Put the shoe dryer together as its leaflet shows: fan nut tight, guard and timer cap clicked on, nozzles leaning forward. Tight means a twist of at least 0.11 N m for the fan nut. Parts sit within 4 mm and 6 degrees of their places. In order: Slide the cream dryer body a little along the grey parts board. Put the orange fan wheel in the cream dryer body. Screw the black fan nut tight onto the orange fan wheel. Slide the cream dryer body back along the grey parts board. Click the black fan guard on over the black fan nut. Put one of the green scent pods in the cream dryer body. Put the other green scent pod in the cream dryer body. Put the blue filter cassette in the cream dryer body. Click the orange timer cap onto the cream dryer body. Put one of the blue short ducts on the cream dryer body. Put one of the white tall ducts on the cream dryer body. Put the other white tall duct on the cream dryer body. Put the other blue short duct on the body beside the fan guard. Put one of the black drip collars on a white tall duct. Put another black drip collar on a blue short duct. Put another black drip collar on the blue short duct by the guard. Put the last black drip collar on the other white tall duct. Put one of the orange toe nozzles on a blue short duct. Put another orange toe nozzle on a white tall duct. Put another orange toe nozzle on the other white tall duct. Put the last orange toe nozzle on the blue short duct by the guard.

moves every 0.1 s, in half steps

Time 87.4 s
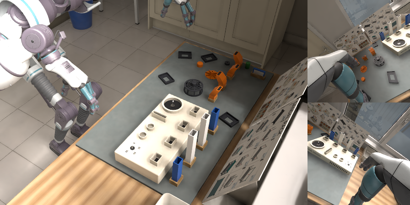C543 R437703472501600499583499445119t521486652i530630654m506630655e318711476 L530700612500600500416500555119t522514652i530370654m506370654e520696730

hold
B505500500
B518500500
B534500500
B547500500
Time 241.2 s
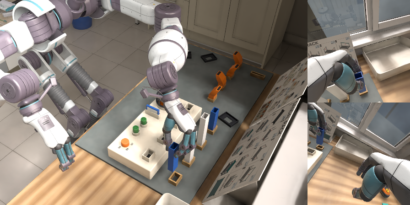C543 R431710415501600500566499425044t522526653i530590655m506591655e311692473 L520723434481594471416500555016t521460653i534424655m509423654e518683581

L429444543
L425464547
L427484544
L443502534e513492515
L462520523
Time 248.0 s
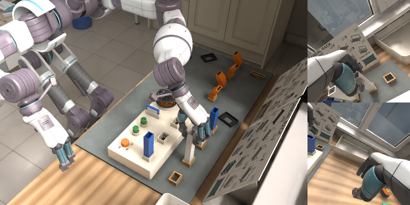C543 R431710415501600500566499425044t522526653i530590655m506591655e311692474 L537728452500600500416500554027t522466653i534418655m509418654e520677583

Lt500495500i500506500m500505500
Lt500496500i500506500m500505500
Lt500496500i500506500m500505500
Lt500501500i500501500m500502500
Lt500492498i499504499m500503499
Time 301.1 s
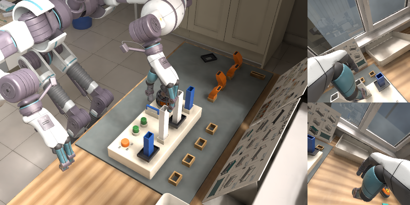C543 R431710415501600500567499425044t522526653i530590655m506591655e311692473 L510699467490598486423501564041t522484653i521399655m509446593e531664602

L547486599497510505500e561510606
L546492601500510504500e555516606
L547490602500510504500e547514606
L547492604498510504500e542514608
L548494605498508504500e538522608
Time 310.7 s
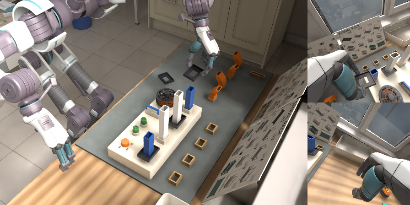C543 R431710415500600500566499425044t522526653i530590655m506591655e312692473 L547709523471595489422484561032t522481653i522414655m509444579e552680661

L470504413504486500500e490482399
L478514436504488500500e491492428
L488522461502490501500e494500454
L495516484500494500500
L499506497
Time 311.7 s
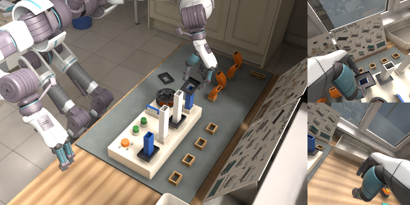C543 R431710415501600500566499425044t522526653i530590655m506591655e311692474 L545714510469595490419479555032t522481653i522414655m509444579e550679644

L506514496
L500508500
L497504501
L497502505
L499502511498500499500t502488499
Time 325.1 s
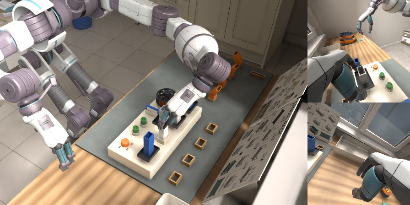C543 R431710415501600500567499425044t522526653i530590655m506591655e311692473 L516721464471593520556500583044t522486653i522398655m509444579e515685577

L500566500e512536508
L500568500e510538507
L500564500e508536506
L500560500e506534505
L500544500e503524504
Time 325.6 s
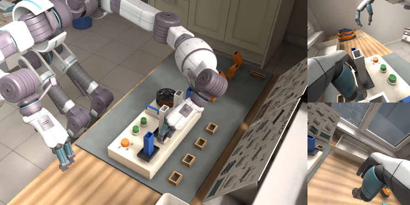C543 R431710415501600500567499425044t522526653i530590655m506591655e311692473 L516737464471593520556500583044t522486653i522399655m509444579e517694579

L500530500e501516503
L500518500
L500516500
L500510500
hold
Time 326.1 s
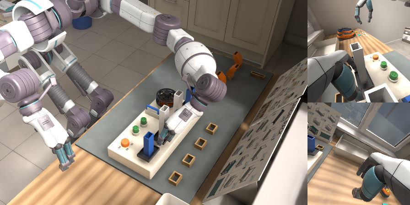C543 R431710415501600500567499425044t522526653i530590655m506591655e311692473 L516741464471593520556500583044t522486653i522399655m509444579e517697579

hold
Lt500494500i500505500
L500500500t500501500i500501500
Li500499500
Lt500501500
Li500499500
L500498500t500501500i500499500
L500488500t500505500i500495500m500500501
L500476500t500507500i500493500m500501506
L500456500t500505500m500502509
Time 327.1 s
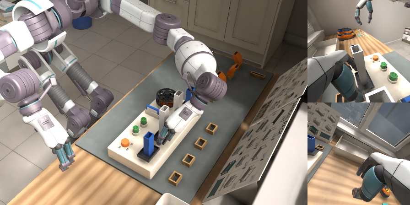C543 R431710415501600500566499425044t522526653i530590655m506591655e311692473 L516739464471593520556500583053t522492654i522393655m509445580e517696579

L500440500i500498500m500502509
L500420500m500500507
L498406499m500499505e487444489
L500398500e483436485
L502398501500498500500m500500502e482438487
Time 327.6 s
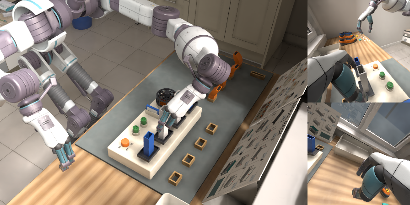C543 R431710415500600500566499425044t522526653i530590655m506591655e311692473 L516720464471594520556500583055t522494653i522390655m509446591e515684577

L505416507500486500500e518450522
L512436517498474499500e558464563
L520462528499470497500e572480585
L521476530498470499500e566488578
L517486524498476499500
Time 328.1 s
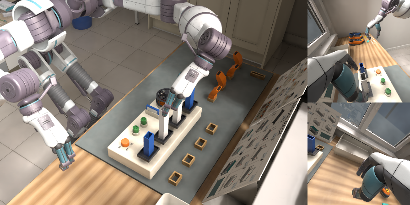C543 R431710415501600500567499425044t522526653i530590655m506591655e311692473 L519703469469594514539499592055t522494653i522390655m509446593e526675590

L512490517498482499500
L504496509498490499500
L502500505
hold
hold
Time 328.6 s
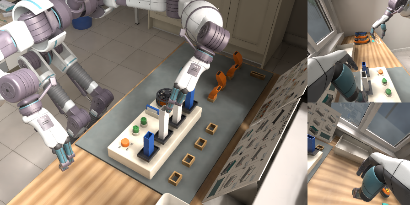C543 R431710415501600500566499425044t522526653i530590655m506591655e311692473 L521701471469595510531500595055t522494653i522390655m509446593e531675597

Lt499500500
Lt499502500i501497500m499500505
Lt499508500i505490500m498493527
Lt500515500i507485500m498465553
Lt500517499i508487500m501435554
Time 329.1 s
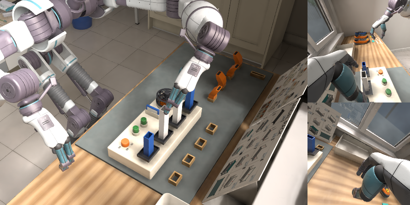C543 R431710415501600500566499425044t522526653i530590655m506591655e311692473 L521701471469594510531500595082t521506654i528377655m508430635e531675597

Li505493499m503438533
Li505495499m501456509
Lm501480500
Lt500501500
hold
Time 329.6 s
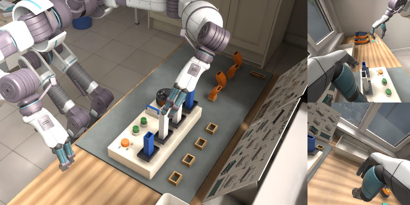C543 R431710415501600500566499425044t522526653i530590655m506591655e311692473 L521701471469594510531500595119t521513652i534370654m509371655e531675597

hold
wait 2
L502496501500494500500t500493502i500501501m500501500
L503494504500490500500t500490502i500505501m500505500
L507492513499482497500t500488501i500508501m500508500
L512492521499476497500t500488500i500509500m500510500
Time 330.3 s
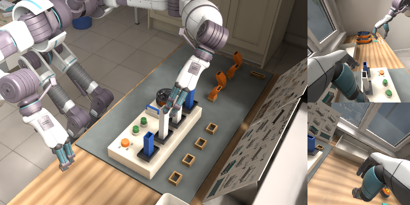C543 R431710415501600500566499425044t522526653i530590655m506591655e311692473 L521701472469595508524500597107t521504654i533378656m509375654e533674601

L522490531499470497500t500490500i500506499m500511500e534472571
L527490540500466496500t500490500i500503498m500511500e534468580
L531492549498462495500t500490500i500504499m500511500e535464587
L534496553498460495500t500489500i500507499m500511500e531468589
L537500556500460496500t500490500i500510500m500511500e524462590
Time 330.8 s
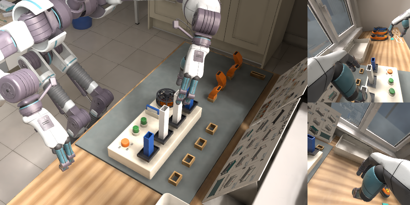C543 R431710415501600500567499425044t522526653i530590655m506591655e311692473 L528699480472596499496500600081t521490653i533386655m509390654e541666621

L537498556500462496500t500491500i500510500m500511500e516456584
L539498557500462496500t500499500i500511500m500505500e511456577
L539502560502462496500t500499500i500511500m500505500e506458572
L539502560502460496500t500499500i500504500m500504500
L541504561502460496500i500504500
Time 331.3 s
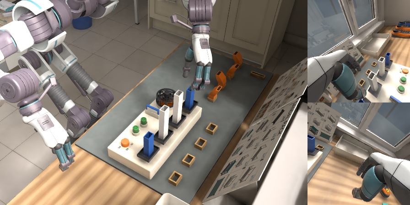C543 R431710415501600500567499425044t522526653i530590655m506591655e311692473 L539699497478597489458501591058t521482654i533403655m509403655e544655642

L541504561504462496500t500499500i500501500m500501500
L541504561504462496500t500496499i500504499m500502499e492460552
L539506560504460496500t500500499i501500500m500501500
L541506561504460496500t500499500i501500500m500499500
L541508561504462496500t500501500m500499500e504502538
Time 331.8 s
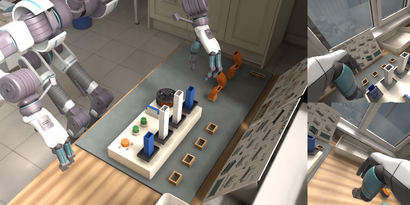C543 R431710415501600500567499425044t522526653i530590655m506591655e311692473 L549700511485598485432501573053t521479653i534405654m509405654e543647656

L543510562504462496500m500499500e506510537
L543512562505460498500
L542510559505460498500e504508529
L541512561505462498500e508520524
L543514562506462496500
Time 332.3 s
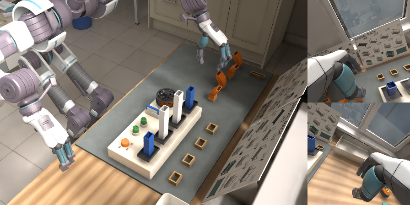C543 R431710415501600500567499425044t522526653i530590655m506591655e311692473 L560702527493598483410501545054t521479653i534405655m509404654e544650665

L544514560507462499500
L542516559507460499500
L542516559507460499500e496492512
L541518561507460499500e496492512
L542518559507462499500e497494510
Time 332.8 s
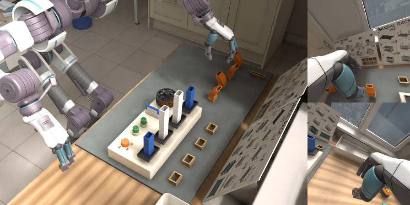C543 R431710415501600500567499425044t522526653i530590655m506591655e311692473 L573707544499599486400500507054t521479653i534405655m509404654e544650670

L544520560507462499500e499500506
L542522559506460501500e500502504
L542524559506460501500e502504501
L541526556506460501500e503506499
L541528556508462502500e504508497
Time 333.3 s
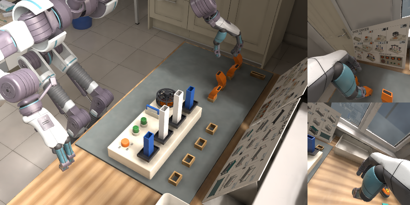C543 R431710415501600500567499425044t522526653i530590655m506591655e311692473 L584712560503600491404500472054t521479653i534405655m509404654e544650672

L542532555507462504500e504510497
L540532554505460503500
L538538553505460503500
L538538550505460503500
L537546547505460503500e506516487
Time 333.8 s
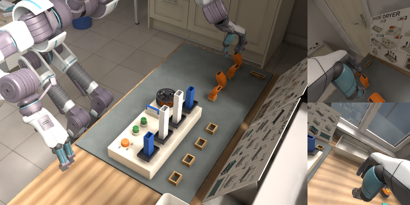C543 R431710415501600500566499425044t522526653i530590655m506591655e311692473 L594721574503600496420500440054t521479653i534405655m509404654e546655672

L532550543505462503500e504510482
L526554538505466503500e505512480
L521556530504468502500e507520481
L515554519504474502500e508524479
L509546509504482502500e507524481
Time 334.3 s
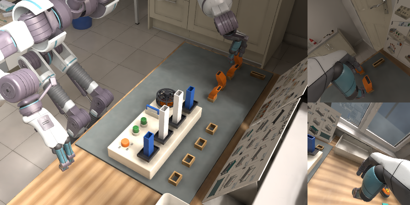C543 R431710415501600500566499425044t522526653i530590655m506591655e311692473 L601735584501600499441500419054t521479653i534405655m509404654e548659668

L504528502502490501500e504514487
hold
hold
hold
L496516498
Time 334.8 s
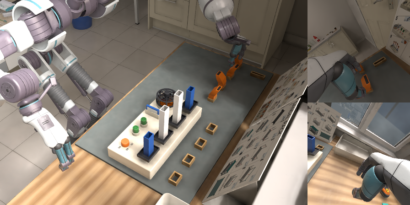C543 R431710415501600500566499425044t522526653i530590655m506591655e311692474 L601739584501600500445500416054t521479653i534405655m509404654e548661666

L496534496
L497548496499500502500
L501548498
L500540500e503514499
L499530502e502508496
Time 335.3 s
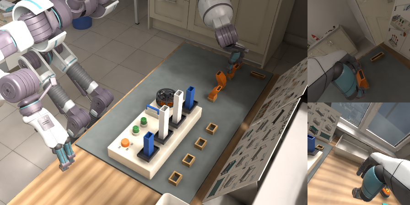C543 R431710415501600500566499425044t522526653i530590655m506591655e311692474 L601748583500600500445500416054t521479653i534405655m509404654e549666665

L500514500
L500506500
L500500500
hold
Lt500499500i500502500m500501500
Lt500495500i500505500m500505500
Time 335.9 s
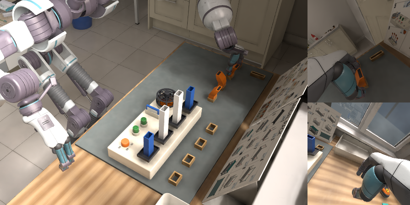C543 R431710415501600500566499425044t522526653i530590655m506591655e311692473 L600751583500600500445500416053t521479653i534406655m509405654e550667665

hold
Li500505500m500505500
Lt500497500i500505500m500505500
Lt500497500i500505500
Lt500497500i500505500m500504500
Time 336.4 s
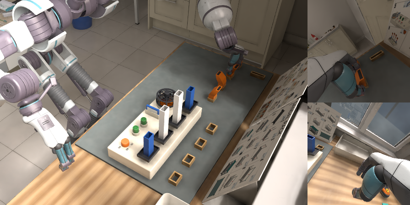C543 R431710415501600500566499425044t522526653i530590655m506591655e311692473 L600751583500600500445500416041t522474653i534413655m509412654e550667665

Lt500501500i499500500m500505500
Lt500494499i499503499m500503499
Lt501485497i499507498m500505498
Lt502478495i499510498m499507497
L500490500m499508497
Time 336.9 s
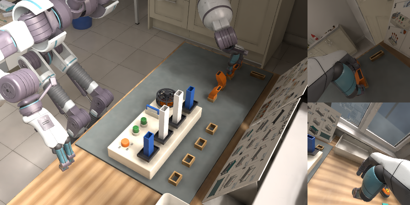C543 R431710415501600500566499425044t522526653i530590655m506591655e311692473 L600751583500600500445500416037t522471653i534414654m509414654e550667665

L500476500t501480496i499511498m499510497
L500462500
L498452499500504500500
L497434496500510500500e490464511
L495418493500514500500e487456512
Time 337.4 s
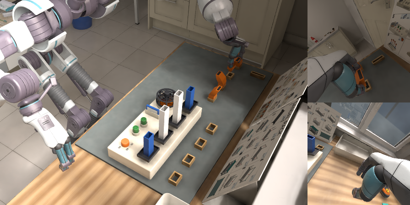C543 R431710415501600500566499425044t522526653i530590655m506591655e311692473 L600738583500600500441500419037t521472653i534415655m509414654e548662666

L489402486500520500500e485450513
L482398478500526500500e484450510
L474396467500530500500e482450509
L470402458500534500500e483456503
L464410451500538500500e484458496
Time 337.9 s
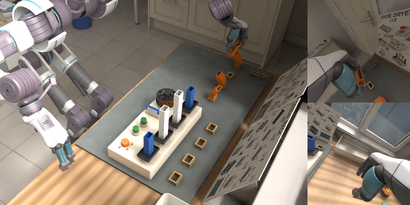C543 R431710415501600500566499425044t522526653i530590655m506591655e311692473 L594712575500600500422500437037t521472653i534415655m509414654e544649669

L460420446500538500500e485462495
L456430445500538500500e486466493
L455440442500538500500e487472489
L454446439500540500500e488476487
L454450439499538502500e489478486
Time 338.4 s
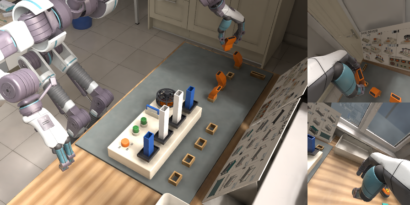C543 R431710415500600500566499425044t522526653i530590655m506591655e311692473 L583696560500600500405500468037t521472653i534415655m509414654e540641666

L453456438499538502500e490480484
L452460436500540500500e499498484
L452466436500540500500e508516479
L452472436497538501500
L451474433497538501500
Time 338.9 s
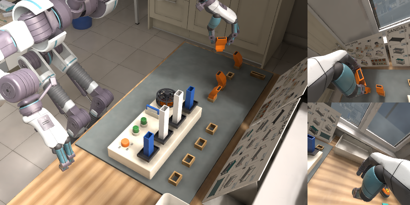C543 R431710415500600500566499425044t522526653i530590655m506591655e311692473 L570686544500600500400500502037t521472653i534415655m509414654e540640660

L448476434500538500500e509524469
L448476434500538500500e509524469
L451482433499538502500e503512468
L451484433497540501500e497500470
L448488434497540501500e497504465
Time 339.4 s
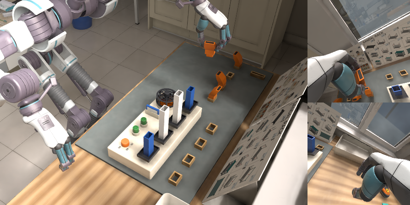C543 R431710415500600500566499425044t522526653i530590655m506591655e311692473 L557681526501600500407500537037t521472653i534415655m509414654e541643651

L449488432499538502500e496504462
L451490433499538502500e495504460
L449494432497538501500
L449496432498538499500
L449496432498540499500
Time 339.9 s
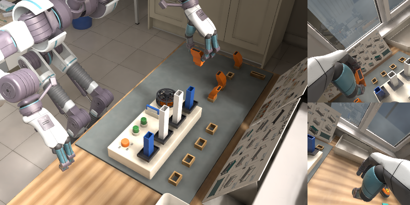C543 R431710415500600500566499425044t522526653i530590655m506591655e311692473 L543679508501600501425500566037t521472653i534415655m509414654e540645640

L449500432499540502500e494512454
L451502433499538502500e492512453
L451502433499538502500e491514451
L450504435497538501500
L451506433497538501500
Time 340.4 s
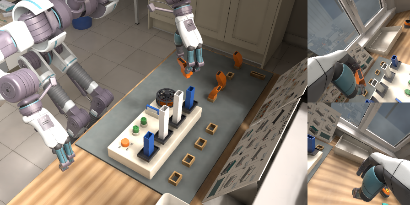C543 R431710415500600500566499425044t522526653i530590655m506591655e311692473 L530679491500600500453500588037t521472653i534415655m509414654e537648627

L450510435498538499500
L450510435500540500500e485524441
L450512435499540502500e481522439
L452514436499538502500
L453518437497538501500
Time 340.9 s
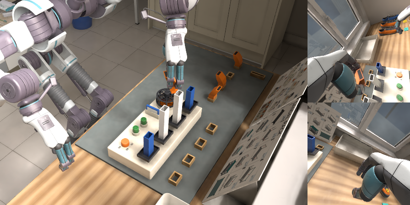C543 R431710415500600500566499425044t522526653i530590655m506591655e311692473 L517682474500600500487500599037t521472653i534415655m509414654e533655611

L455520437498538499500e474524440
L454522439500538500500e467518437
L453522441500538500500e465526436
L455528442499538502500e464538433
L459532444499538502500e459526435
